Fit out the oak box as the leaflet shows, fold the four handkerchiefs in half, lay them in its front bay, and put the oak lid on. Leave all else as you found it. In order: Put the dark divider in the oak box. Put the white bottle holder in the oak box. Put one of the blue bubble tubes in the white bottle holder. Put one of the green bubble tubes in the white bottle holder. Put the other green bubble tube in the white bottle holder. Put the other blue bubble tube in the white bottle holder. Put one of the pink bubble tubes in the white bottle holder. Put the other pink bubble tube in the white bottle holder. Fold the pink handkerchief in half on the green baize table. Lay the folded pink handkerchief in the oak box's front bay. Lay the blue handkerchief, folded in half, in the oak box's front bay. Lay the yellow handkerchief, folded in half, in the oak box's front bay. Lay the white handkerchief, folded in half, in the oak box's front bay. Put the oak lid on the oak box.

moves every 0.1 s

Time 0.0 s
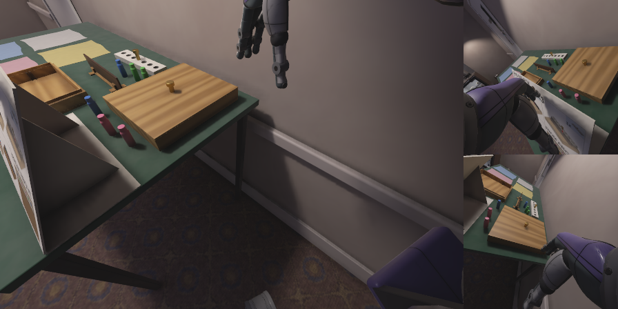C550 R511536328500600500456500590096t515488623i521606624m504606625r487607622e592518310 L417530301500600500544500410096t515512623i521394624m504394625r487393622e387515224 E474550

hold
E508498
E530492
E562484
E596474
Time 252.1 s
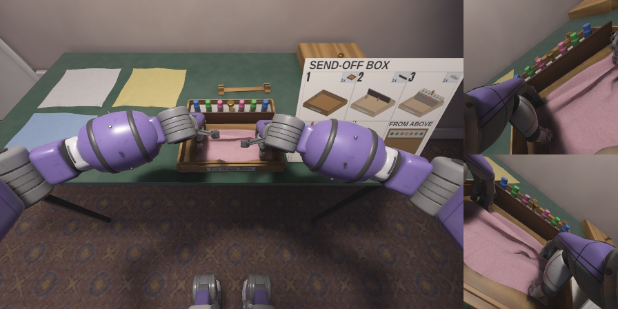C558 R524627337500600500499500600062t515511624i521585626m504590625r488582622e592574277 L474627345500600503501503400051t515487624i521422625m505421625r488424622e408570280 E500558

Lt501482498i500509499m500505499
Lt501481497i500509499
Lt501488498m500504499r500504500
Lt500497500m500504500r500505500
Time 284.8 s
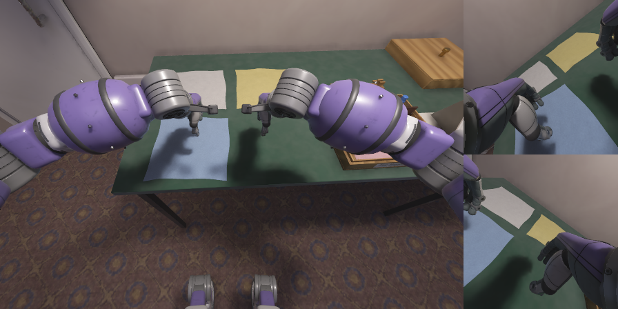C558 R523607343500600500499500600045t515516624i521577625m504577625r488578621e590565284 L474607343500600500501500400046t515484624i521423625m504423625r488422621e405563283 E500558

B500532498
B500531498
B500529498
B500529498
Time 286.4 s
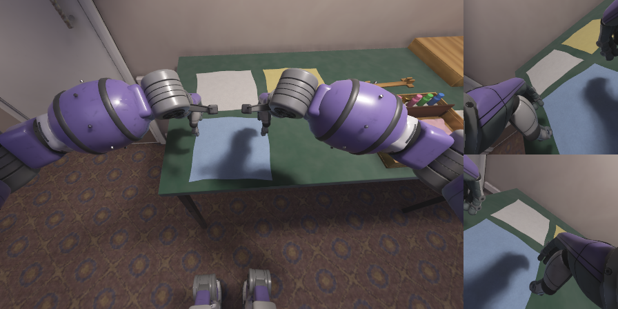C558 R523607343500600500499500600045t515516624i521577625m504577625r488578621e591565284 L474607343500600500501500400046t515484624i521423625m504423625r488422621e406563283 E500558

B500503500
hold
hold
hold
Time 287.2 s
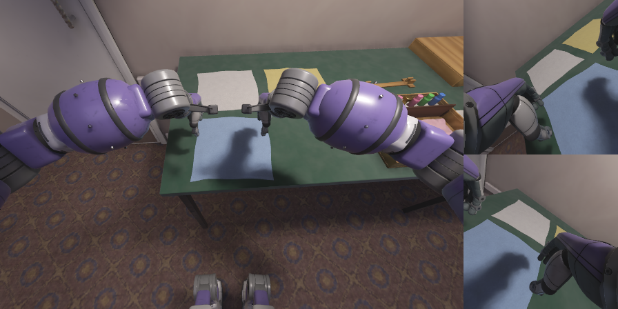C558 R523607343500600500499500600045t515516624i521577625m504577625r488578621e591565284 L474607343500600500501500400046t515484624i521423625m504423625r488422621e406563283 E500558

R502512497 L501512496
R503520495 L501520494
R504524494 L501524494
R505527493 L501528493
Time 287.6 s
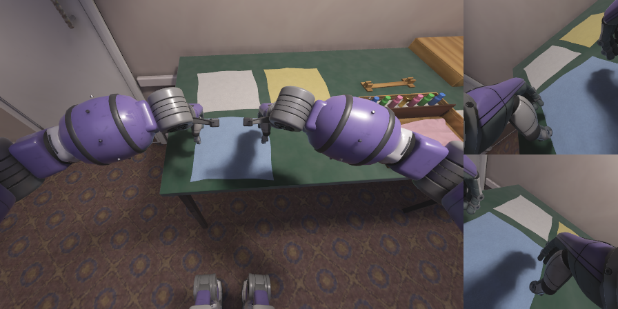C558 R525615341500600500499500600045t515516624i521577625m504577625r488578621e592568281 L474615340499600500501500400046t515484624i521423625m504423625r488422621e407566281 E500558

R505526493501499500500 L501527493
R504523494 L502523494
R503519496 L501518495501500499500
R502512498 L501512497
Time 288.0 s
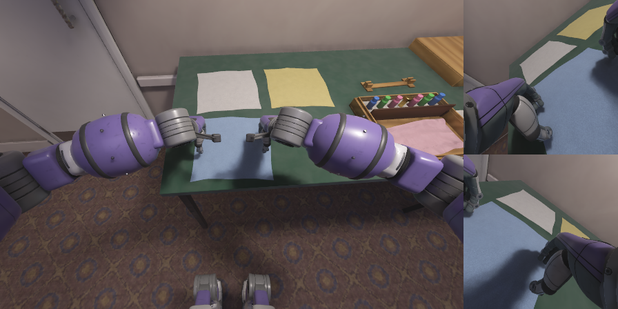C558 R526625339500600500498500600045t515516624i521577625m504577625r488578621e593572277 L474624338500600501501501400046t515484624i521423625m504423625r488422621e407571278 E500558

R501509499 L500509499e500501500
R500508499e500500500 L500508500
R500508500 L500507500
R500506500 L500507500
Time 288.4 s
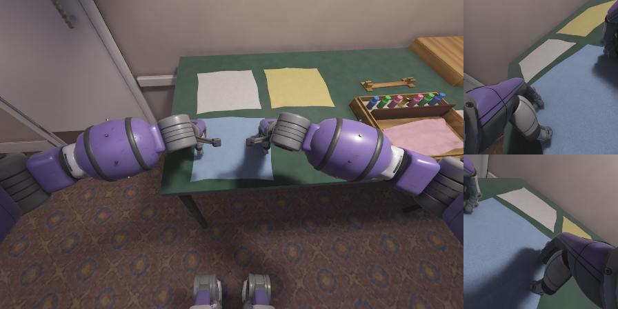C558 R527628339500600500498500600045t515516624i521577625m504577625r488578621e593572277 L475628338500600501501501400046t515484624i521423625m504423625r488422621e407571278 E500558

R500506500 L500507499
R500504500 L500504500
hold
hold
Rt500503500i500497500m500497500r500497500 Lt500498500i500502500m500503500r500503500
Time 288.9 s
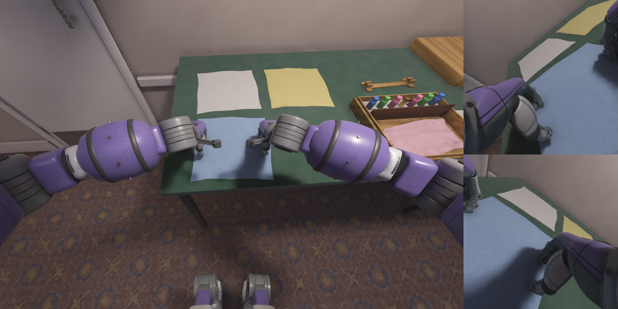C558 R526629339500600500498500600046t515516624i521577625m504577625r488578621e593573277 L475629338500600501501501400046t515484624i521423625m504423625r488422621e408572278 E500558

Rt500505500i500495500m500495500r500495500 Lt500496500i500504500m500505500r500505500
Li500504500
Rt500505500i500495500m500495500r500495500 Lt500495500i500504500m500505500r500505500
Rt500505500i500495500m500495500r500495500 Li500504500m500505500r500505500
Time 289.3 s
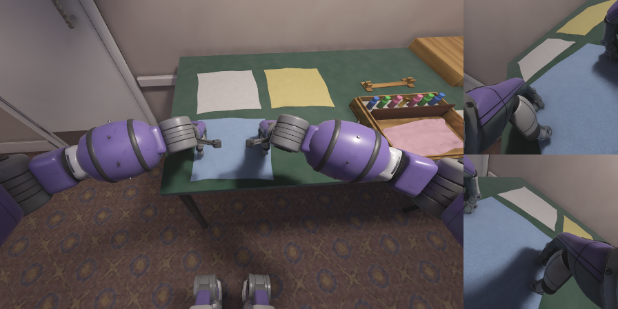C558 R526629339500600500498500600039t515517625i521571625m504572625r488572621e593573277 L475629338500600501501501400040t515483624i521428625m504428625r488428621e408572278 E500558

Rt500506500i500495500m500495500r500495500 Lt500495500i500504500m500505500r500505500
Ri500495500m500495500r500495500 Lt500495500i500504500m500505500r500505500
Rt500507500i500495500m500495500r500495500 Lt500494500i500504500m500505500r500505500
Rt500502500i500495500m500495500r500495500 Lt500494500i500504500m500505500r500505500
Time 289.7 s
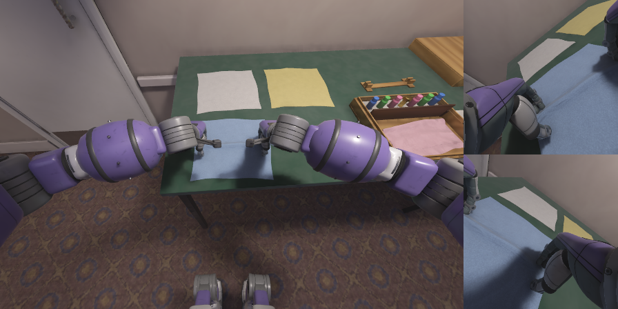C558 R526629339500600500498500600031t514519625i521564625m504566625r488565622e593573277 L475629338500600501501501400032t515481625i521433625m504434625r488435621e408572278 E500558

Ri500495500m500495500r500495500 Lt500493500i500504500m500505500r500505500
Ri500495500m500495500r500495500 Lt500493500i500504500m500505500r500505500
Ri500495500m500495500r500495500 Lt500492499i500504500m500505500r500505500
Ri500495500m500495500r500495500 Lt500491499i500504500m500505500r500505500
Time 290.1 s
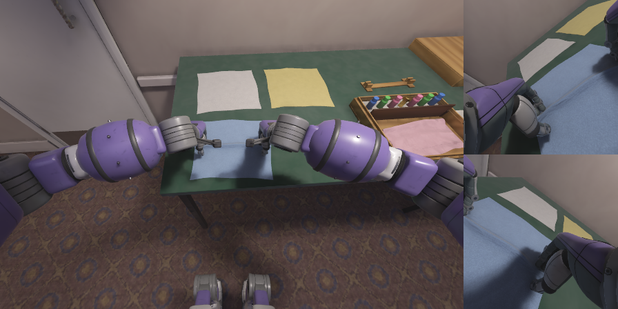C558 R526629339500600500498500600026t515518625i521559626m504560626r488559622e593573277 L475629338500600501501501400023t515477625i521438625m504440625r488441622e408572278 E500558

Ri500495500m500494500r500495500 Lt500491499i500504500m500505500r500505500
Ri500494500m500494500r500495500 Li500504500m500505500r500505500
Ri500494500m500494500r500495500 Lt500494500i500505500m500505500r500505500
Ri500494499m500494499r500495500 Lt500494500i500505500m500505500r500505500
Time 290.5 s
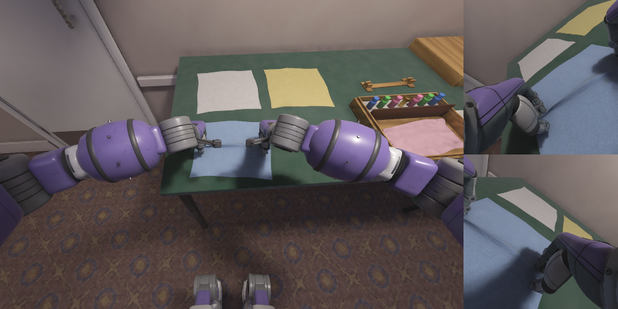C558 R526628339500600501498499600020t515518625i521553626m504553626r488553622e593573277 L475629338501600501501501400012t515472625i521443625m504446625r488447622e408572278 E500558

Ri500493498m500494499r500495500 Lt500493500i500505500m500505500r500505500
Rt500508499i500497499m500499499r500495500 Lt501492499i500505500m500505500r500505500
Rt501519497i499493498m500498499 Lt501491499i500505500m500505500
Rt502529493i498488495m500496497 Lt500491499i500505499
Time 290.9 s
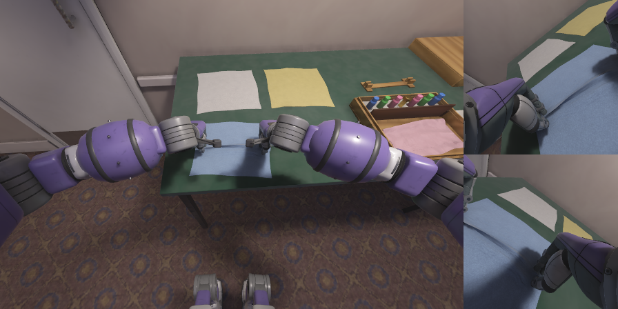C558 R526629339500600501498499600005t515528624i521547624m504549624r488548622e593573277 L475628338501600501501501400003t515468625i521448626m504451626r488452622e408572278 E500558

Rt503533489i498483492m501492496 Lt500495499i500504499m500502499
Rm501492497 Lt501484495i499508497m501505497
Rt503524491i499485493 Lt502473490i499514494m501509495
Rt503525491m500492497 Lt503466486i498518492m501511495
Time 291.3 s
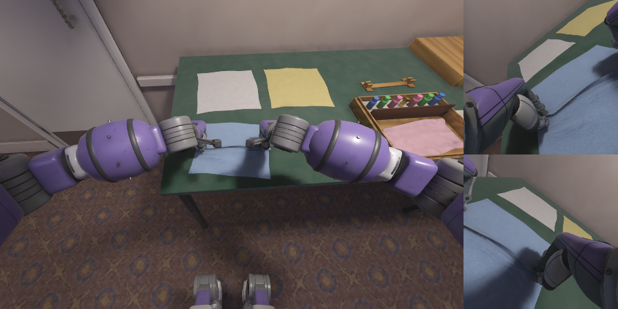C558 R526629339500600501498499600000t515532623i521546624m505546624r488547622e593573277 L475628338501600501501501400000t517465625i523451625m503451626r488453622e408572278 E500558

Rt503526490 Lt502468486
Rt503527490
Rm500492496
L499504499
R500502500 L499503499
R500497500 L499499499i498518492
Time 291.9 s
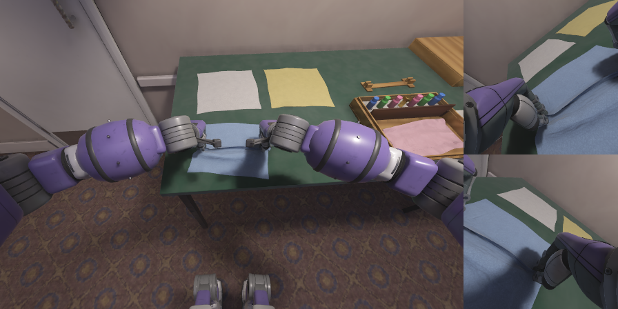C558 R526628339500600501498499600000t516533624i522546624m505546625r488547622e593573277 L475628338501600501501501400000t516463624i521450626m502453626r488453622e408572278 E500558

R500492500 L499494499
R500487500 L499488500
R501485500t502527489 L499485500i499518492
R501484500 L500484500
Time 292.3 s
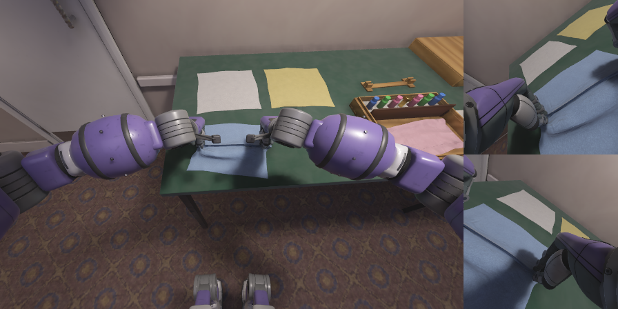C558 R526623339500600501498499600000t516533624i522546624m505546625r488547622e594572277 L475623338501600501501501400000t516462624i521450625m502454625r488453622e407571278 E500558

R501484500 L500484500
R500487500 L499487500
R500491500 L499491500t502471487
R500495500 L500495500
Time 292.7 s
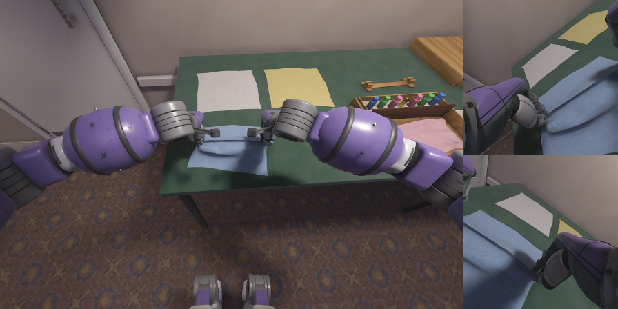C558 R527618339500600501498499600000t516533624i522546624m505546625r488547622e594570278 L474618338500600501501501400000t516462624i521450625m503454625r488453622e406569279 E500558

hold
R500500500
hold
R500499500
R500495500 L500495500
R500488500 L500488500
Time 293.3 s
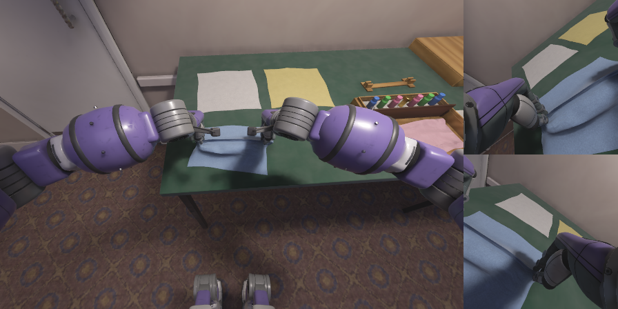C558 R526617339500600501498499600000t516533624i522546624m505546625r488547622e595569278 L475617338500600501501501400000t516462624i521450625m503454625r488453622e406568279 E500558

R500481500e502490505 L499480500e498490506
R500475500e502488507 L499475500e498487507
R500470500e502487507 L500470500
R500467500e501487508 L500467500
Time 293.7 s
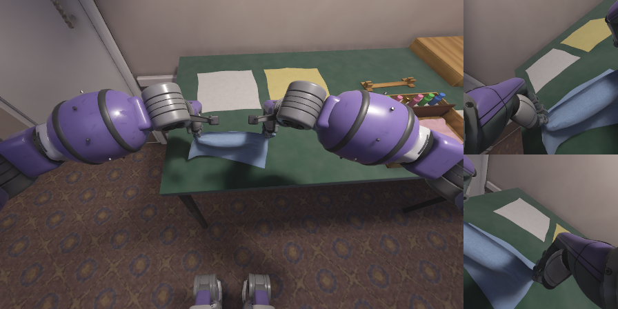C558 R526607339500600501498499600000t516533624i522546624m505546625r488547622e595565281 L474607338501600501501501400000t516462624i521450625m503454625r488453622e405564281 E500558

R500465500e501486508 L500466500
R501464500e500485509 L500464500
R501465501e499485509 L500465500
R500467500e498485509 L500467500
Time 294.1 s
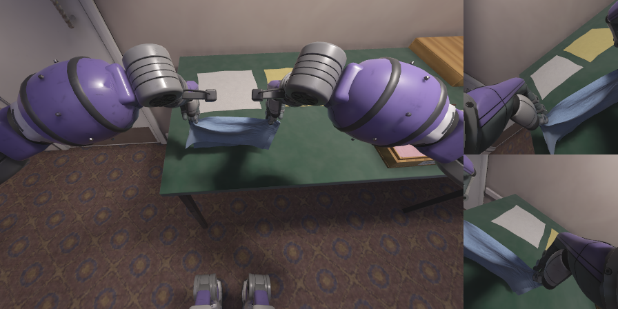C558 R527594339500600501498499600000t516533624i522546624m505546625r488547622e596559284 L474594338501600501501501400000t516462624i521450625m503454625r488453622e405558285 E500558

R500472500 L500472500
R500477500 L500477500
R500484500 L500483500
R500489500 L500489500
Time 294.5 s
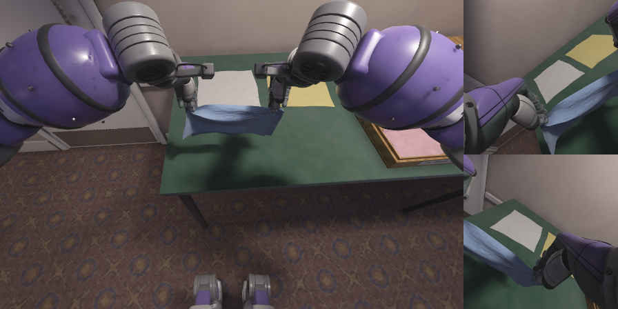C558 R526582339500600501498499600000t516533624i522546624m505546625r488547622e595555287 L474582338501600501501501400000t516462624i521450625m503454625r488453622e405553287 E500558

R500494500 L500494500
hold
hold
hold
